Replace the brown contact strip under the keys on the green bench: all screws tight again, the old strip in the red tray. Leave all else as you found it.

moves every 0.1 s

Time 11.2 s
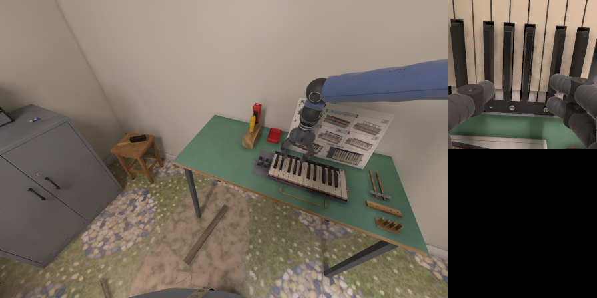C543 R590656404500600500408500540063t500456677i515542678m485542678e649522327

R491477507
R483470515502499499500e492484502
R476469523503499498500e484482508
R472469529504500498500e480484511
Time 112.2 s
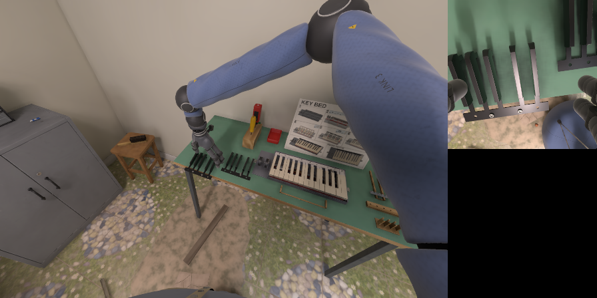C543 R479653400510598514580501440127t500424676i515574678m485574678e560516361

R533493500499518501500t500506500i500488500m500488500
R534495500500518500500t500507500i500488500m500488500e534496496
R534496500500518500500t500507500i500488500m500488500e533496495
R533496500499519501500t500508500i500488500m500488500e535499495
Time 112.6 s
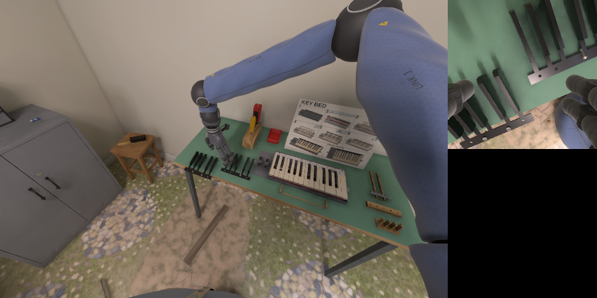C543 R494650400512599511560502420104t500432676i515559678m485559678e573515359

R534497500499519501500t500508500i500488500m500488500
R535498500499518501500t500509500i500488495m500488495
R534499500500518501500t500509500i500488490m500488490
R534499500500519500500t500510500i500486483m500487483
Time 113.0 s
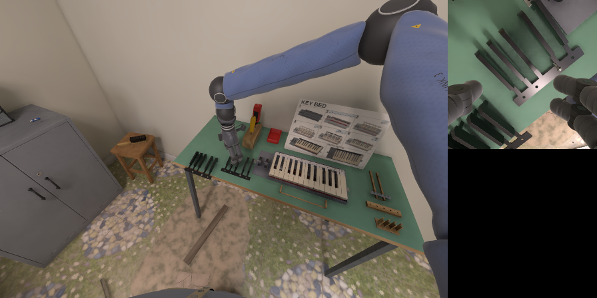C543 R510649400512599507534503406078t500442676i515543673m485543673e588516357

R534499500499519500500t500510500i500489487m500489487
R533499500499518501500t500512492i500490492m500490492
R534499499500518501500t500512487i500490498m500490498e536501488
R535500499500518501500t500512484i500495500m500494500e535501487
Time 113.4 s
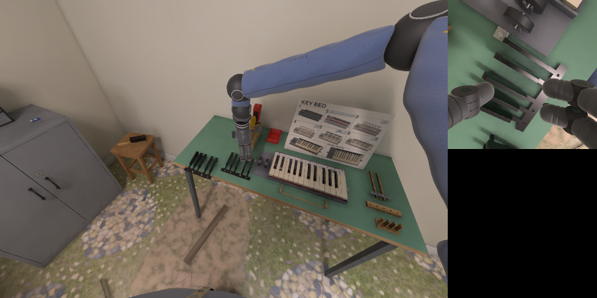C543 R526648400512599503506503400048t500458669i515529660m485529660e602517354

R534499500500519501500t500511489i500495500m500495500
R534499500499519501500t500509495i500496500m500496500
R534499500499518501500t500507499i500497500
R534500500500518501500t500505500e534502484
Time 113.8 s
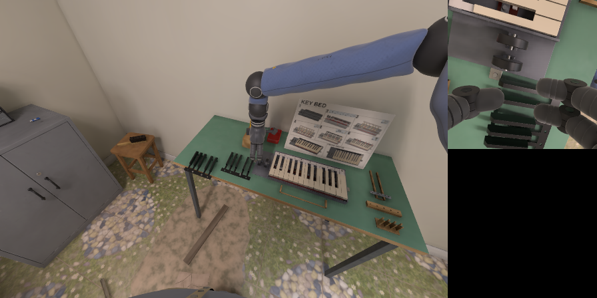C543 R541648400510600500477502403031t500470659i515523660m485523660e616519349

R534500499500518501500t500506500e527490483
R534499499500518501500t500504499i500499499m500499499e526488482
R534498499500519501500t500503500i500499500m500500499e530497481
R535498499500519501500t500501499i500498499m500498499
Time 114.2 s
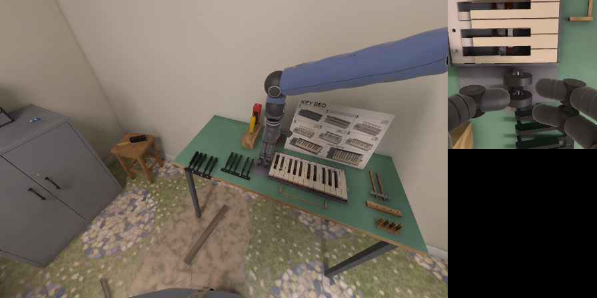C543 R557648400507600497450501413024t500475658i515522660m485522660e626516342

R535499499499518501500t500501500i500500501m500500501
R534499500499519501500i500501500
R533499499500519500500
R534498498501519500500e530504478
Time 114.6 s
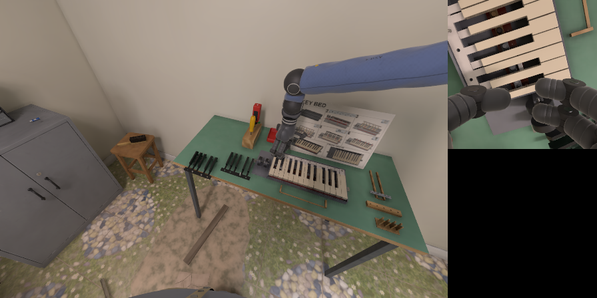C543 R573647400505600495427500431024t500476658i515523660m485522660e638519335

R534498498501519500500e531503476
R534498497501519500500e530505476
R533499494501518500500e530506475
R534499493501518500500e530505473
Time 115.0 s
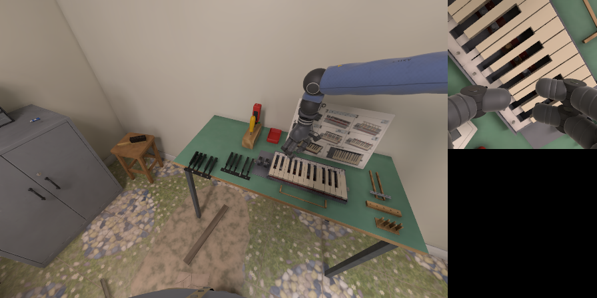C543 R588647399502600495410500455024t500476658i515523660m485522660e650521326

R533500492501518500500
R533500491501519500500
R532500490501519499500
R532501490501518499500
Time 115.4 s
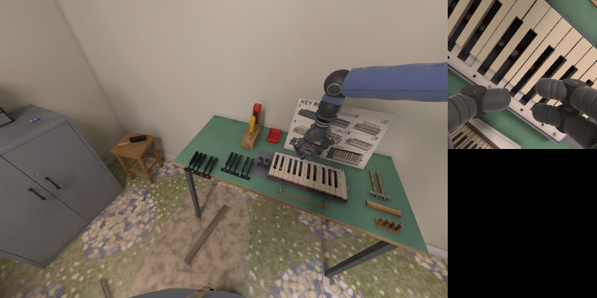C543 R604647395501600497401500483024t500476658i515523660m485522660e660524316

R532501489501518500500e525507471
R532501488501518500500e524506470
R532502488501518499500e523506470
R532504489501518499500
